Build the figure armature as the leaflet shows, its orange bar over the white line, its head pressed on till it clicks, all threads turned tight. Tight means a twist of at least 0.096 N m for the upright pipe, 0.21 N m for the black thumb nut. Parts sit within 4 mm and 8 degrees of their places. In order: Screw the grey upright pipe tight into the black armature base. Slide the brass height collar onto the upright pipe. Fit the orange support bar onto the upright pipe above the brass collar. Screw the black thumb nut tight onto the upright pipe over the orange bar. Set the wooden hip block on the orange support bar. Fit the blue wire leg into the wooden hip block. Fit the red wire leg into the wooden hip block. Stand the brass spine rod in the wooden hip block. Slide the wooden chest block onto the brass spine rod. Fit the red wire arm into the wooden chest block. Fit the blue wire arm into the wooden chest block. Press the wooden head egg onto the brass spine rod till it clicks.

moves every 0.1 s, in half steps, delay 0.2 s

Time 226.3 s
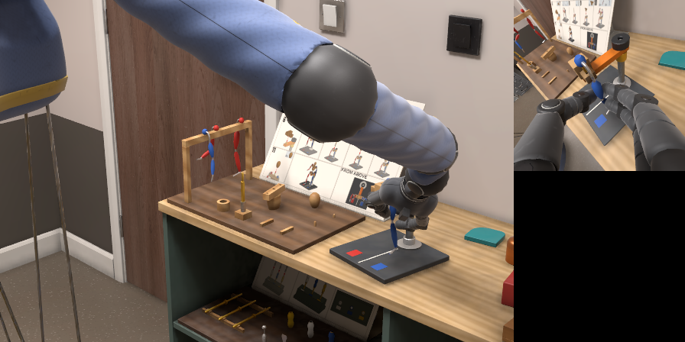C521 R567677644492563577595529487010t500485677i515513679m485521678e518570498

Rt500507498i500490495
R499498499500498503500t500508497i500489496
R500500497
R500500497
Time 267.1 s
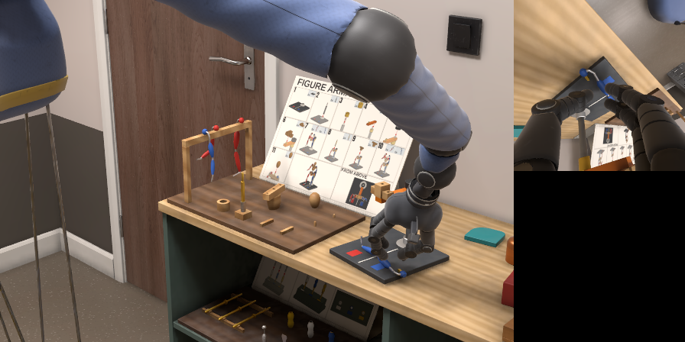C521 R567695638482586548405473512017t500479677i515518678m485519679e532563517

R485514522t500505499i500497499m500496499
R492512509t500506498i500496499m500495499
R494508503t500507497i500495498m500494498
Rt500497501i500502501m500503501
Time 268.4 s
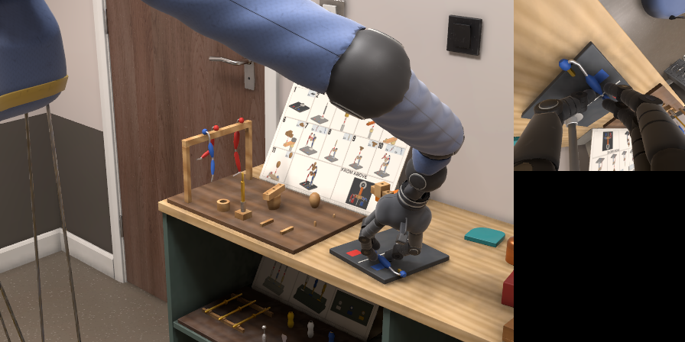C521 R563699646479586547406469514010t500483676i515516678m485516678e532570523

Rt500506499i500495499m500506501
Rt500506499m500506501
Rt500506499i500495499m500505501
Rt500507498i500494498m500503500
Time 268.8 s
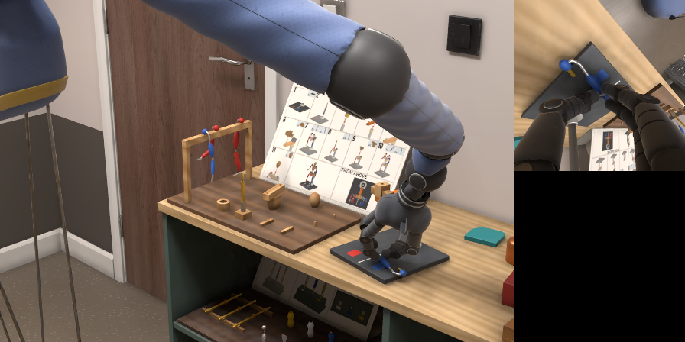C521 R563699646479586547406469514004t500490675i515511677m485522678e532570523

Ri500493497
Rt500505497
hold
hold
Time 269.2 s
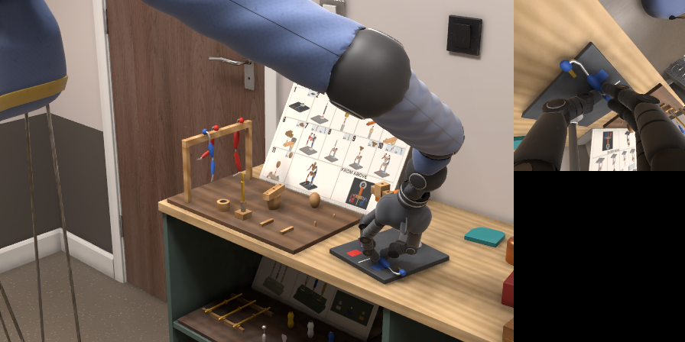C521 R563699646479586547406469514004t500493675i515512678m485526678e532570523

R503498491500498500500
R508498483500492500500
R511498477500490500500
R511498477500490500500
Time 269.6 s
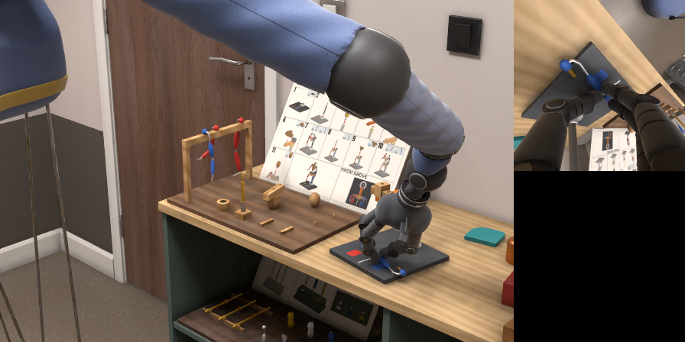C521 R563699645478586547406469514002t500494674i515512677m485526678e532570523

R512498479500490500500
R512498479500490500500
R512498479500490500500
R509498479500490500500
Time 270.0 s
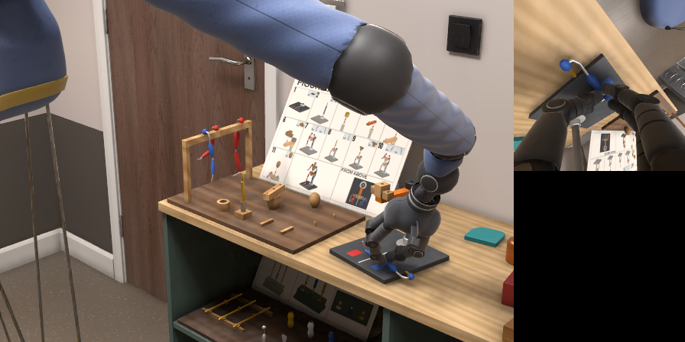C521 R566699640475586545405469507002t500495674i515512677m485526678e533569523

R508498480500490500500
R510498481500490500500t500494502i500495499
R508498483500492500500t500491503
R507500484499492499500t500491503i500495498
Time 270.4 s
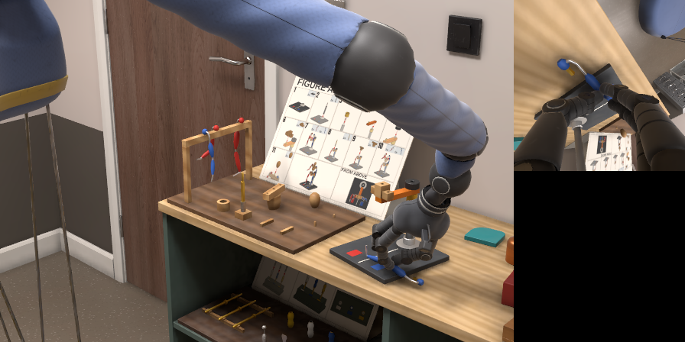C521 R568699636472585544405468500000t500496673i515510676m485526678e534568524

R504498487t500493503i500495498
R501498493500496500500t500498501
Rt500504500
R499496499t500506498i500502501
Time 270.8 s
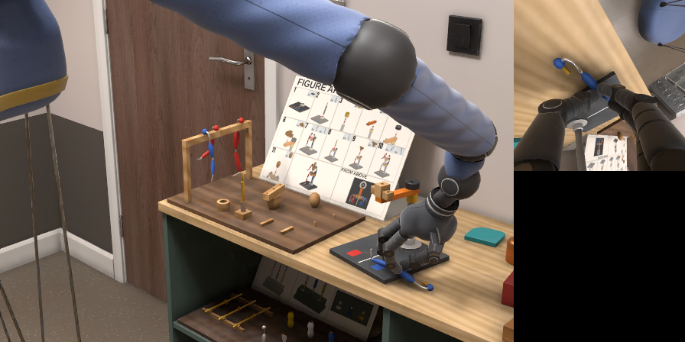C521 R570699633470586542405469495007t500486677i515504674m485526678e535567525

Ri500503501
Rt500503498
hold
hold
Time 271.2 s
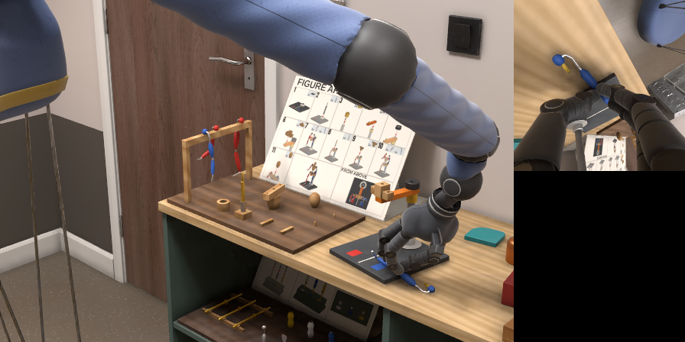C521 R571699632469585542405468494003t500490676i515505675m485526678e535567525

Rt500484502i500518503m500497500
Rt500481502i500519503m500501500
Ri500518502m500501500
Ri500509501
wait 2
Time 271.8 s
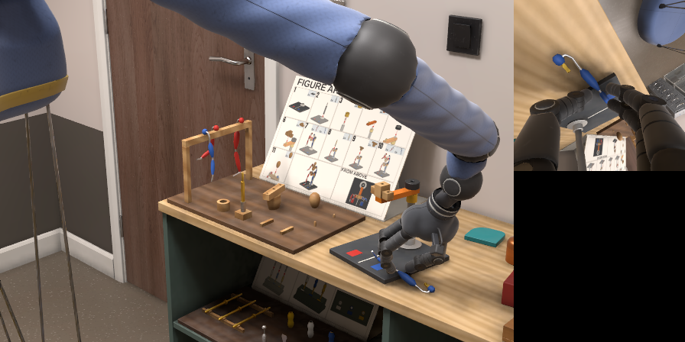C521 R571699632469585542405468494029t500474677i515524678m485526678e535567525

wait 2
R497496500
R496494501
R494492503
R493488504
R492484509
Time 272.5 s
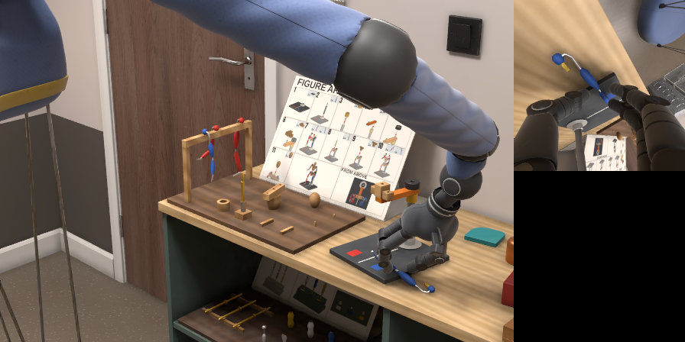C521 R571699633469585542405468494032t500472677i515526678m485527678e535567525

R489484514
R485486519
R482488522
R483490517
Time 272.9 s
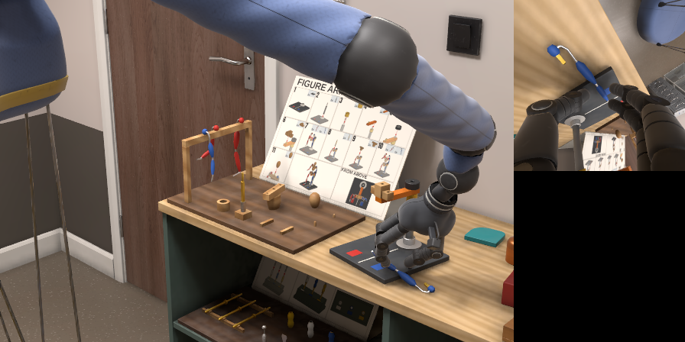C521 R569697635469586542405469494032t500472677i515526678m485527678e535566525

R488492513
R493494507
R494494503
hold
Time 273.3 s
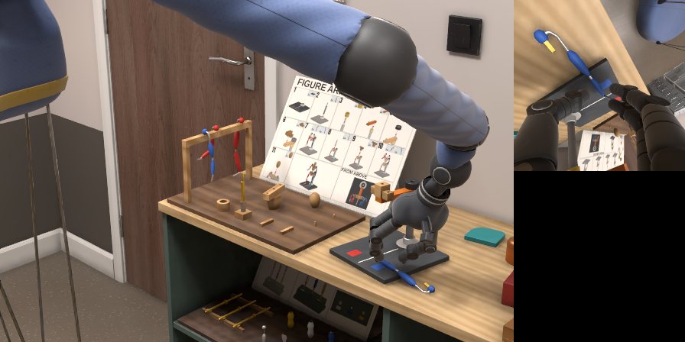C521 R567696638469586542405469494032t500472677i515526678m485527678e535567526

hold
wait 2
R509494505508500489500
R519492510517500477500
R519494507518500476500
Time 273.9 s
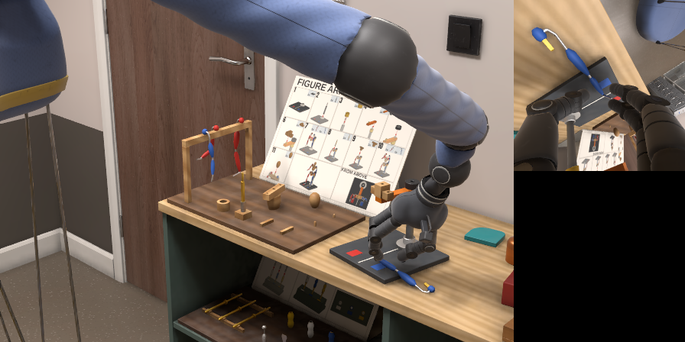C521 R567695639470585542405469494032t500472677i515526678m485527678e535567526

R513498504514500480500e492486473
R506504503507500487500
R503504503504502493500
hold
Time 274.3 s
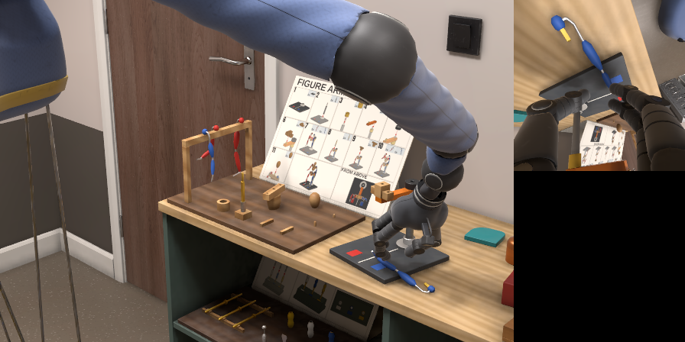C521 R571696640482584550402484491032t500472677i515526678m485527678e533564520

hold
R497496497
hold
hold
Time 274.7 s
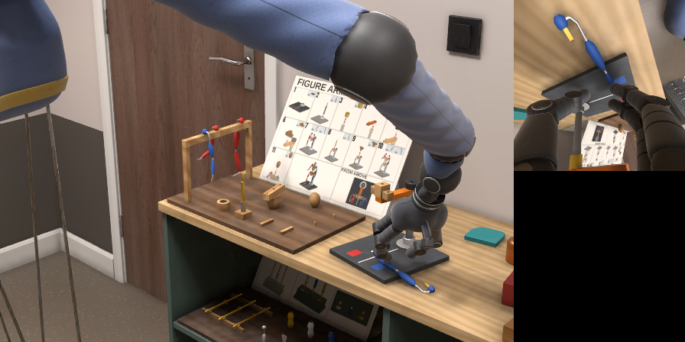C521 R571696641484584552401486492032t500472677i515526678m485527678e533564519

hold
R497500500
R499502499500498500500
hold
R497498497
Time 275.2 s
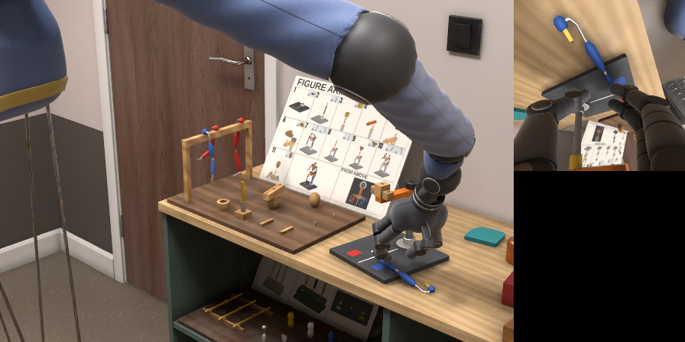C521 R571697640484584552401486492032t500472677i515526678m485527678e533564518

R496498499
hold
hold
R499498499
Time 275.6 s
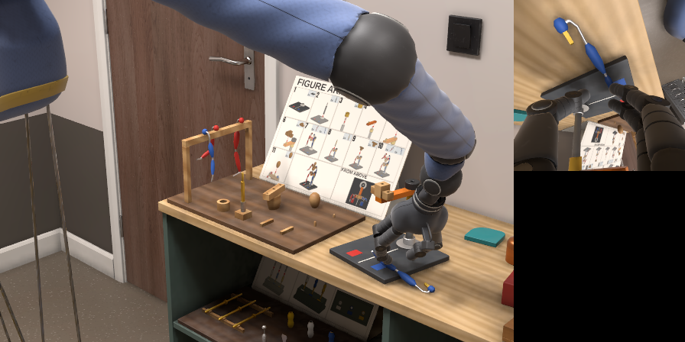C521 R571697640483584552401486491032t500472677i515526678m485527678e533564519

hold
R497498500
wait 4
R499498499
hold
R497498500
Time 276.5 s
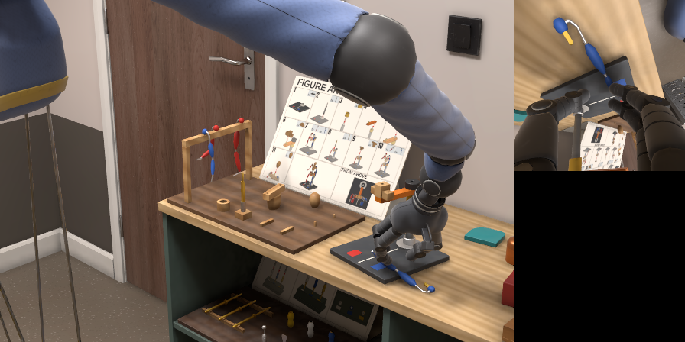C521 R571698640483584552401486491032t500472677i515526678m485527678e533564519

hold
hold
hold
R497498500
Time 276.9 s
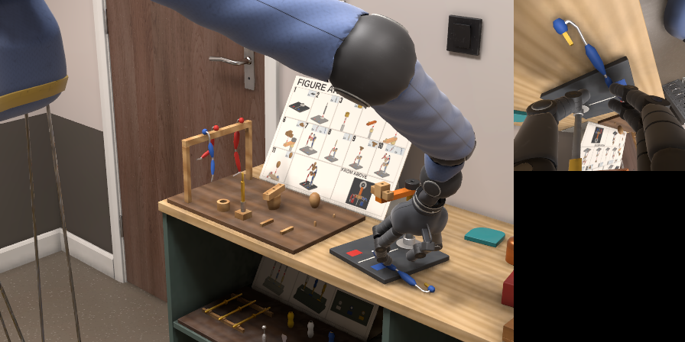C521 R571698640483584552401486491032t500472677i515526678m485527678e533564519

hold
hold
hold
R499498499
hold
R497498500
R497498500
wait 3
R500496503
R503496503i500500499
R503496503
R503496503
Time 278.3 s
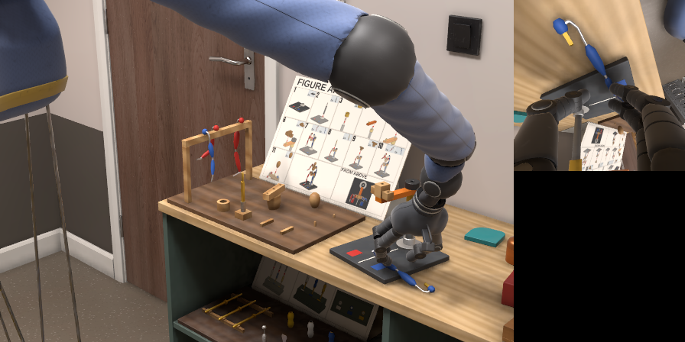C521 R571698640483584551401486491032t500472677i515527678m485527678e533565519

R504496504
R504494504i500500501
R503494506
R501496504
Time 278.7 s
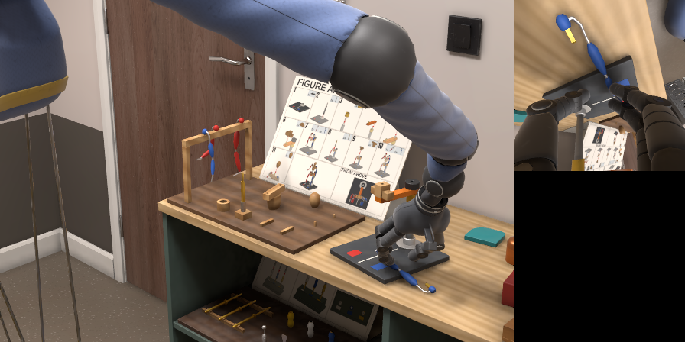C521 R573698641483584552401486491032t500472677i515527677m485527678e533565520

R500496503
R500496500
hold
hold
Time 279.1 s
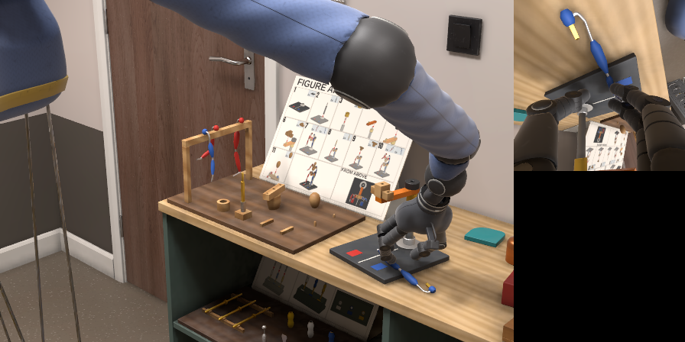C521 R574698642483584552401486491032t500472677i515527678m485527678e533566521

R497494500
R497492500
R501490501
R503492503
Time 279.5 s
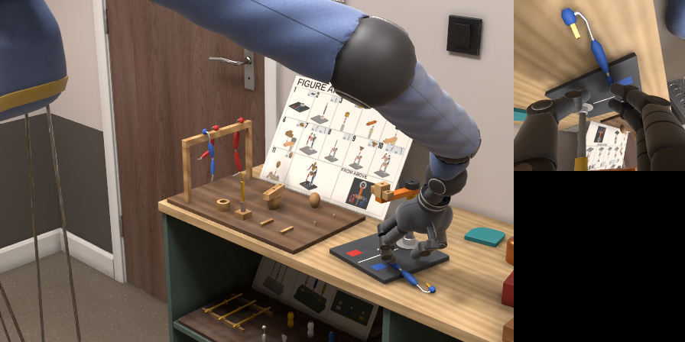C521 R574697642483584552401486491032t500472677i515527678m485527678e534565521

R501496504
R500498503
R500500503
R499502501
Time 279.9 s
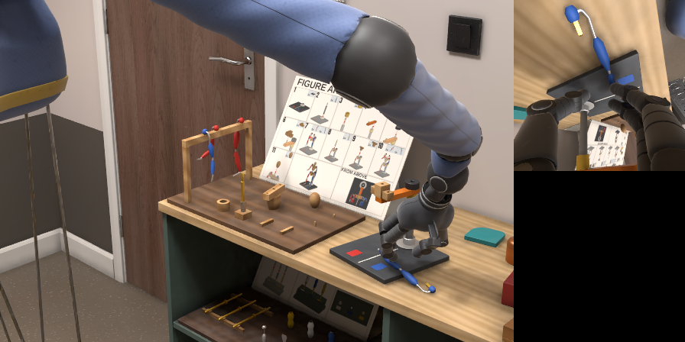C521 R575697643483584552401486491032t500472677i515527678m485527678e534566522

hold
R499502499i500499500
hold
hold
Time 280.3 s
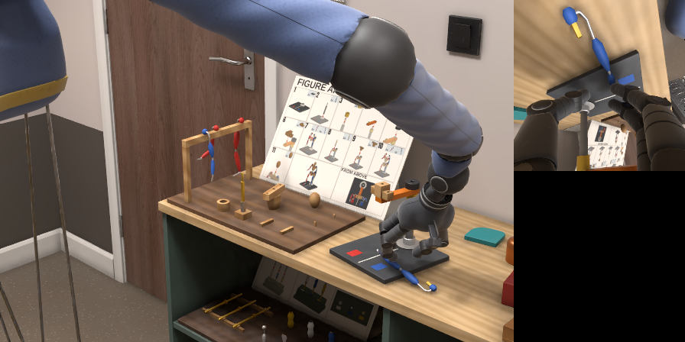C521 R575697643483584551401486491032t500472677i515528678m485527678e534566522

R497496500
hold
hold
hold
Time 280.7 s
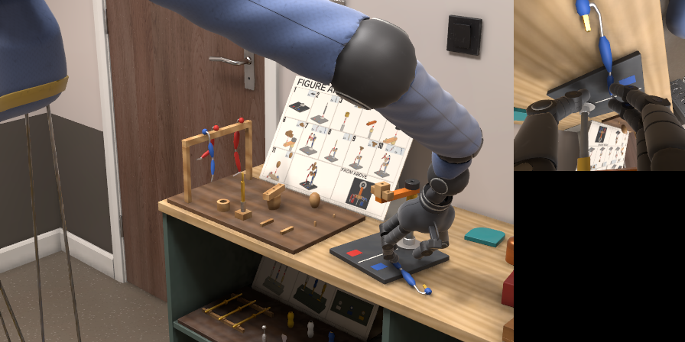C521 R575698643483584552401486491032t500472677i515527678m485527678e534566522

hold
hold
R497498500
hold
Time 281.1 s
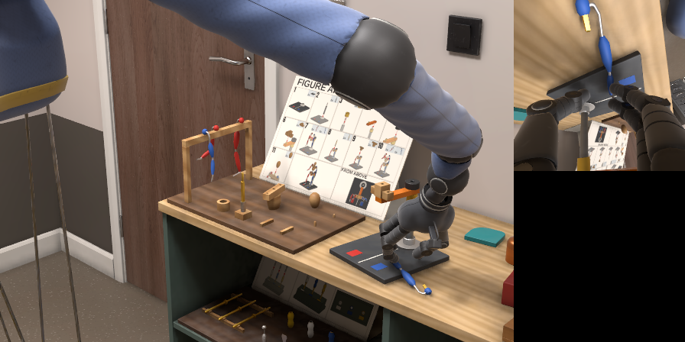C521 R575698643483584552401486491032t500472677i515527678m485527678e534566522

hold
hold
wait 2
R497498500
hold
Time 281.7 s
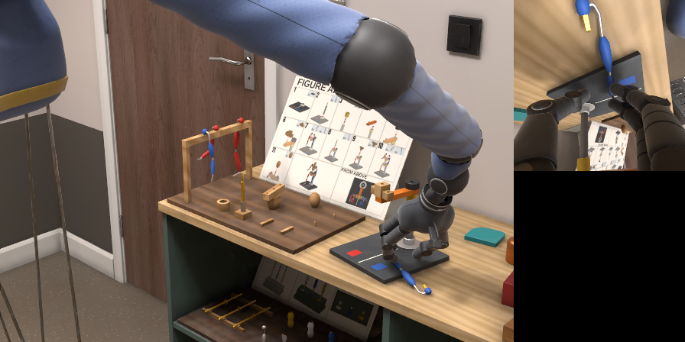C521 R575698643483584552401486491032t500472677i515526678m485527678e534566522

hold
hold
R499498499
hold
R497498500
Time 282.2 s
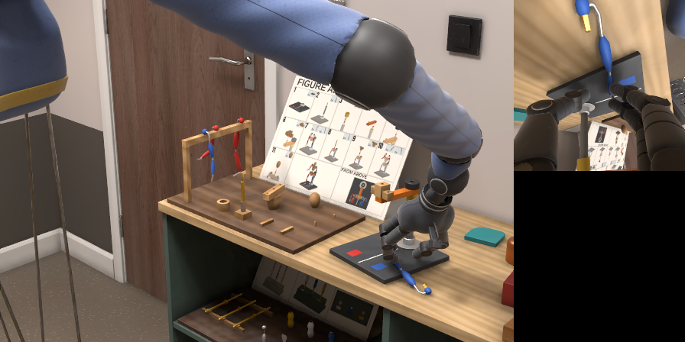C521 R575698643483584552401486491032t500472677i515526678m485527678e534567522

hold
hold
hold
R497488497
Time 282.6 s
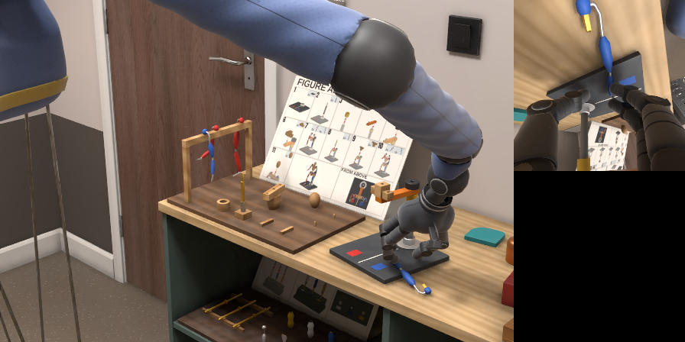C521 R575698643483584551401486491032t500472677i515527678m485527678e534567522

R497480492500502500500
R498476479499504499500
R496480466500506497500
R493488458500508497500
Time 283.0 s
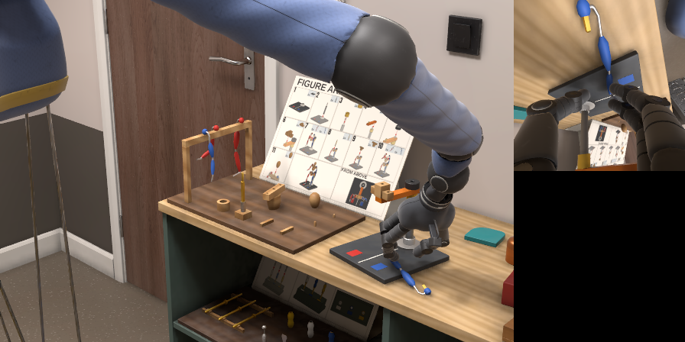C521 R575696642484584551401486492032t500472677i515526678m485527678e534565521

R495496456501510499500
R495504456500508500500
R496508460499508499500
R497506472
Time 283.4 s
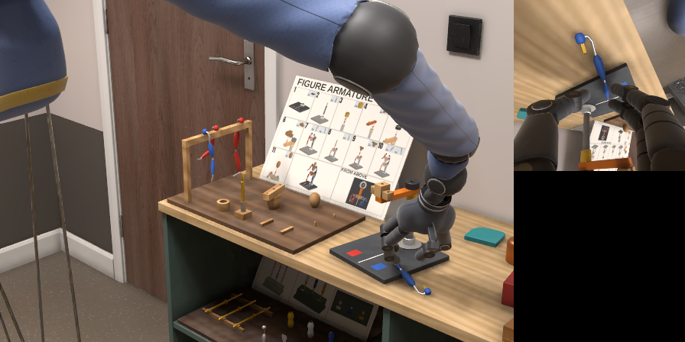C521 R575695633488585552401487498032t500472677i515526678m485527678e532559514

R495504479500504497500
R497500489
hold
hold
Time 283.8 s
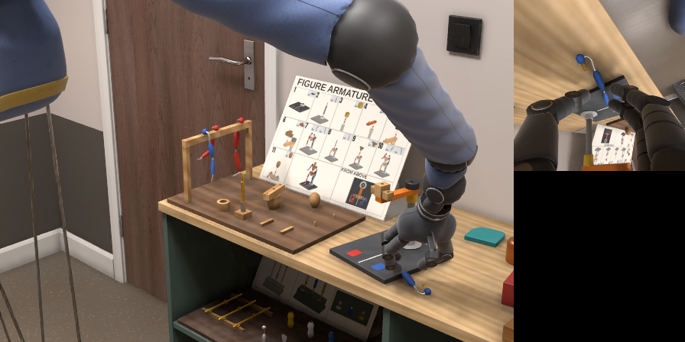C521 R574697627491585552401489502032t500472677i515526678m485527678e531556510

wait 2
R497508500
R499518501499498501500
R497522503
R499518501500498500500
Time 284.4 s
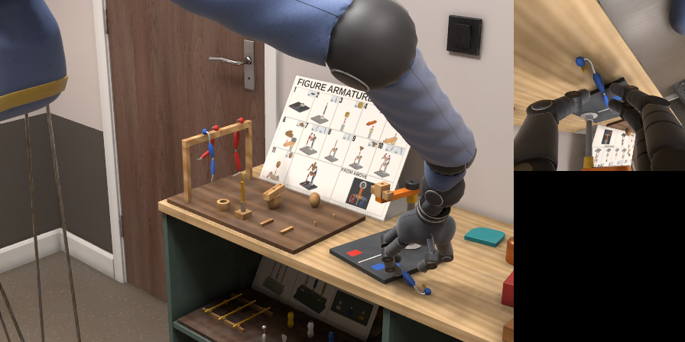C521 R574699627491585552401488501032t500472677i515526678m485527678e531558511

R496514499
R496508499
R497504500
hold
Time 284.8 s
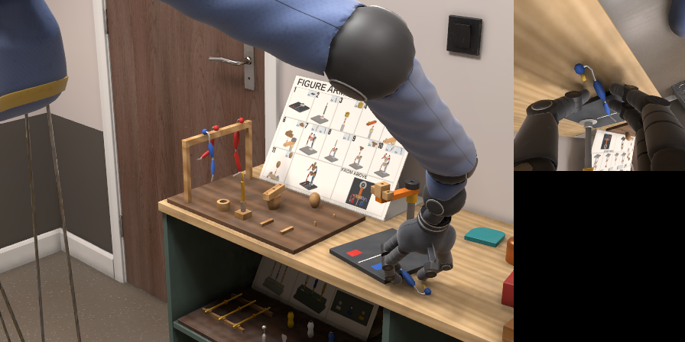C521 R574702628490585552401488500032t500472677i515526678m485527678e531560512

hold
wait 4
Rt500505501i500496501
hold
Rt500505501
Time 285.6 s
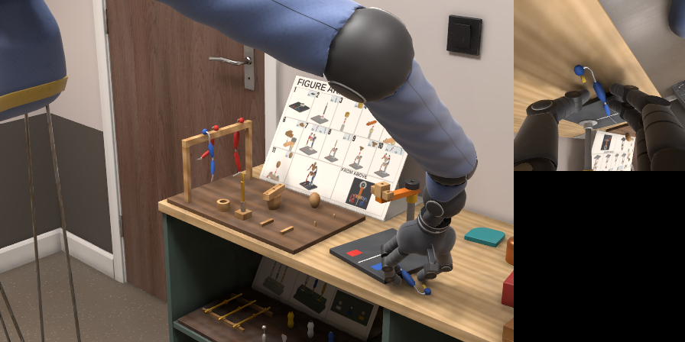C521 R574703627490585551401488500032t500472677i515527678m485527678e531561513

Rt500507500
Rt500508499
Rt500508499
hold
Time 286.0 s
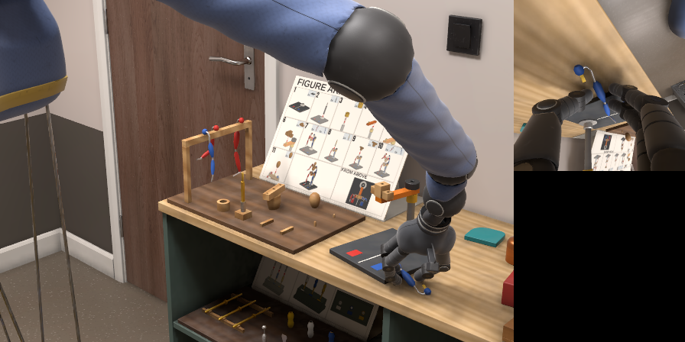C521 R574703627490585551401488500025t500478678i515525679m485527678e531561513

hold
hold
hold
R499500501499500504500
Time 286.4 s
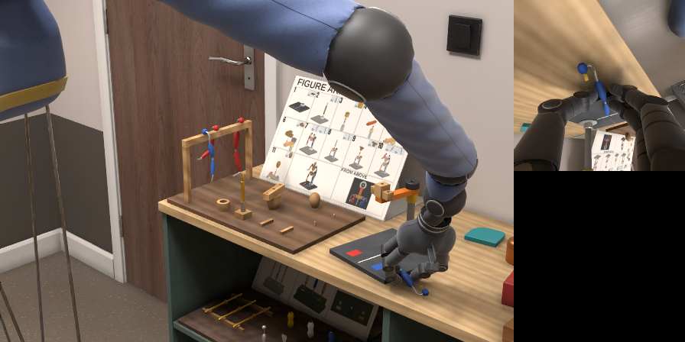C521 R574703627489585551401487500018t500486677i515525679m485527678e531561513

R500500503497500511500
R501502501495500514500
R501500501493500513500
R500498500495500509500
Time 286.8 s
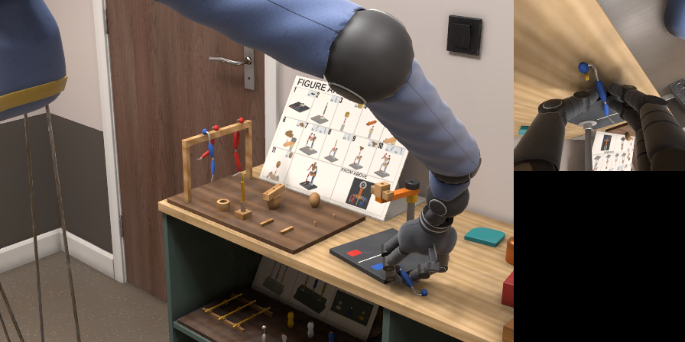C521 R574703628486585550401483500017t500486677i515524679m485527678e531562514

Rt500499500i500499500
R496498499t500498500
Rt500497500
Rt500496500i500493500
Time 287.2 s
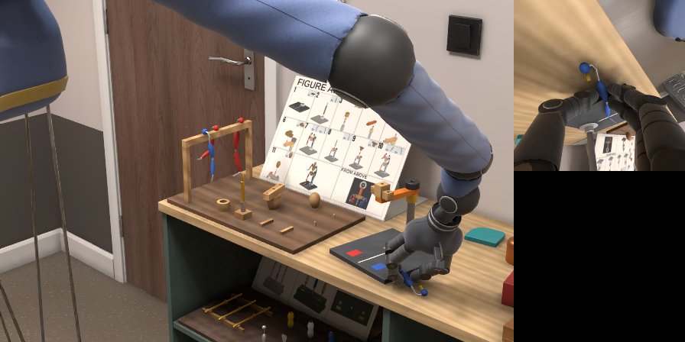C521 R575703628480585548403477501015t500487676i515523679m485527678e532564518

Rt500497501
Rt500497502i500493500
Rt500499502i500492499
Rt500500502i500492499
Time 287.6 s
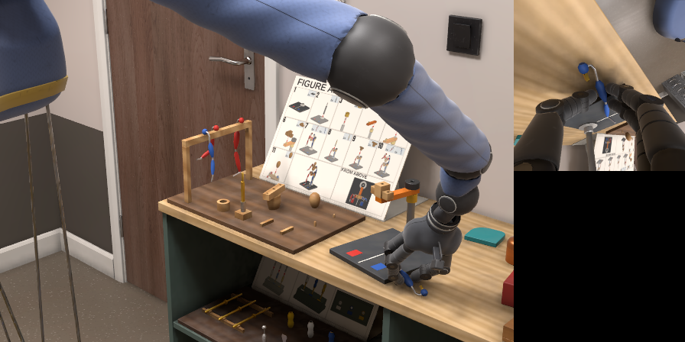C521 R575703628480586548403477501016t500484676i515519680m485527678e532564518

Rt500501502i500492499
Rt500502501
Rt500502499
Rt500502498
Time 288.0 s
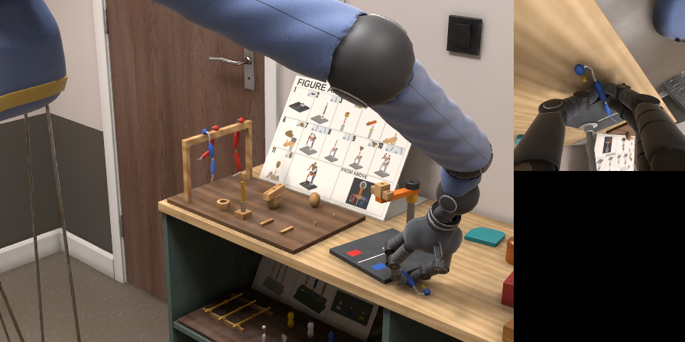C521 R575703628480586548403477501013t500486678i515516680m485527678e532564518

hold
Rt500500498
Rt500500498
Rt500501498
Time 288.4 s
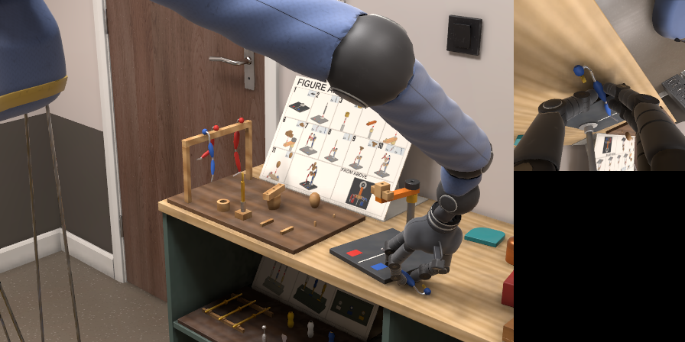C521 R575703628480586548403476501013t500486677i515515680m485527678e533564518

Rt500502498
Rt500503499
Rt500504500
Rt500504502
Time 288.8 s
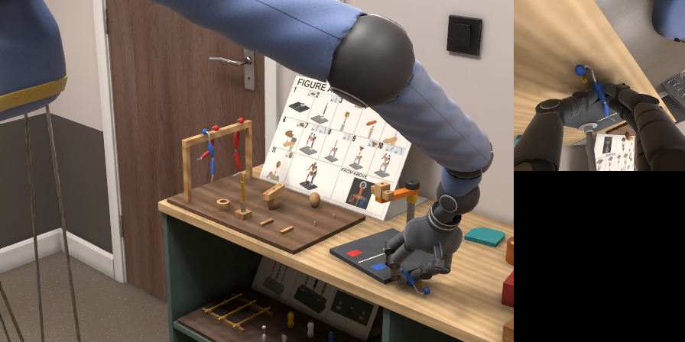C521 R575703628480586548403476501013t500485675i515515680m485527678e533564518

Rt500505502
hold
hold
R497498500t500502497
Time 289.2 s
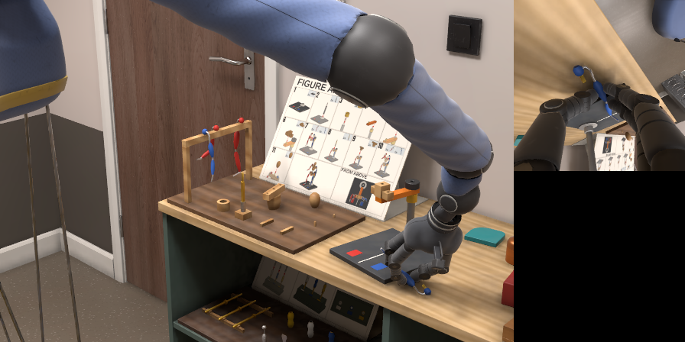C521 R575703628480586548403476501012t500487678i515515680m485527678e533564518

R496496501t500499497
R496492501t500496497
R497488500t500496497
R499482499t500499497
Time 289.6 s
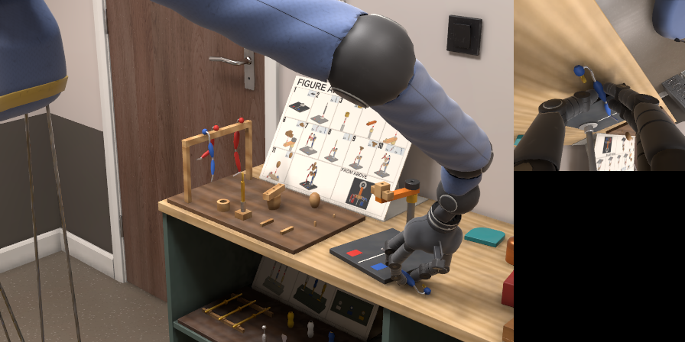C521 R575703628480586548403477501013t500485677i515515680m485527678e533564518

R497482500t500503498i500495499
R497486500t500507500i500495499
Rt500507501i500494499
hold
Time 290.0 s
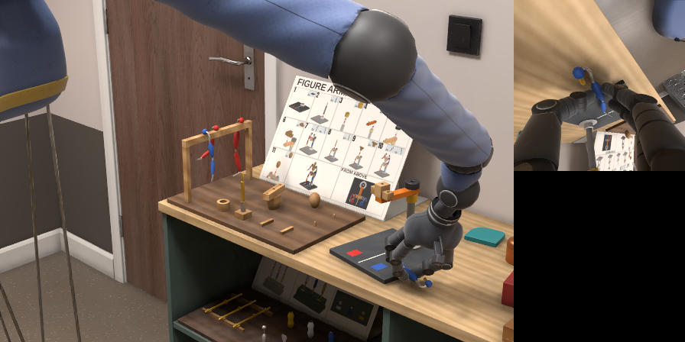C521 R575700628480586548403477501014t500483675i515512680m485527678e533562517

hold
hold
Rt500502500
Rt500503500
Rt500504499
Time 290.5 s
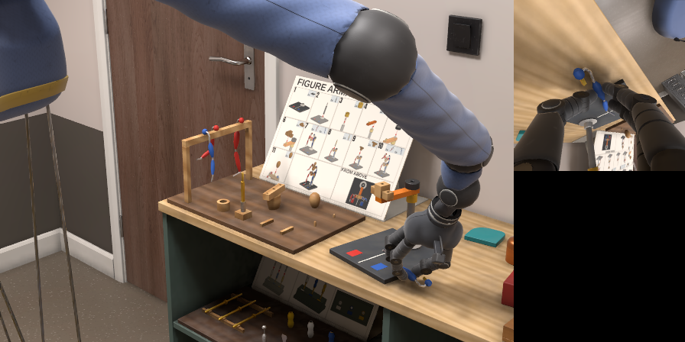C521 R575700628480586548403477501012t500485677i515513681m485527678e533562517

R497496500499498501500t500506498
R497496503499490507500t500507497
R496496507497482511500t500508496
R495498511493476516500
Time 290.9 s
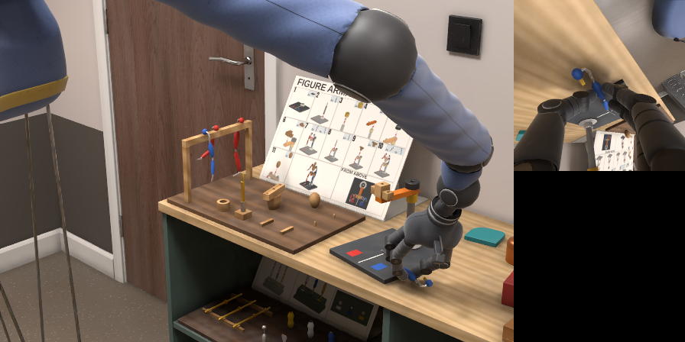C521 R575700628480586547403476501013t500485678i515513681m485527678e533562517

R495498511492474517500
R495498511492474517500
R495498511492476514500
R495496509490480510500
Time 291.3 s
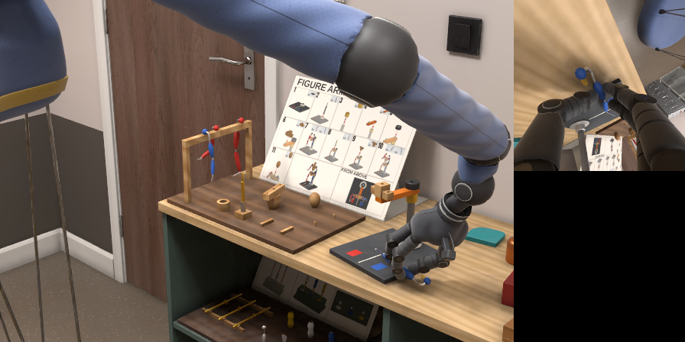C521 R574700630462584540407465485011t500487676i515514681m485527678e537569534

R494496506493486507500
hold
R496496499
R499494499497498500500
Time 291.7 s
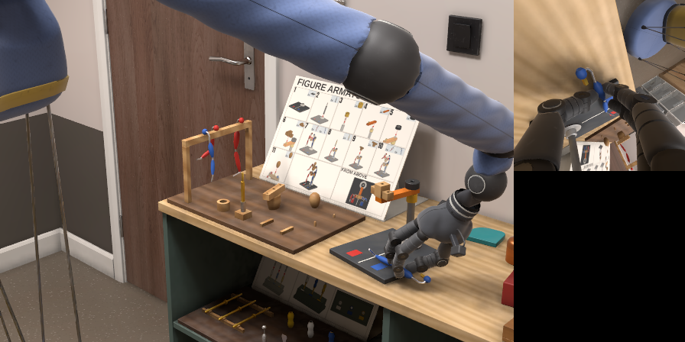C521 R573700631452582531412458476011t500487676i515514681m485527678e540571545

R497496500
hold
hold
hold
